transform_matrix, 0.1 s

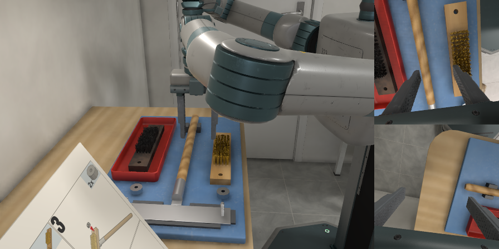R 444 -346 169, 0 0 -100, 20 98 0, 128. L 493 13 105, 1 -1 -100, -97 25 -1, 67. Camera 613 765 505, -11 -89 -44, -99 14 -4
right matrix: -0.980 0.197 -0.004 0.444 0.197 0.980 0.000 -0.346 0.003 -0.001 -1.000 0.169; gripper: 0.128
left matrix: -0.254 -0.967 0.013 0.493 -0.967 0.254 -0.005 0.013 0.002 -0.014 -1.000 0.105; gripper: 0.067

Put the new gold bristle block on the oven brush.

right matrix: -0.980 0.197 -0.003 0.443 0.197 0.980 -0.001 -0.346 0.003 -0.002 -1.000 0.169
left matrix: -0.254 -0.967 -0.001 0.443 -0.967 0.254 -0.001 0.034 0.001 0.001 -1.000 0.097
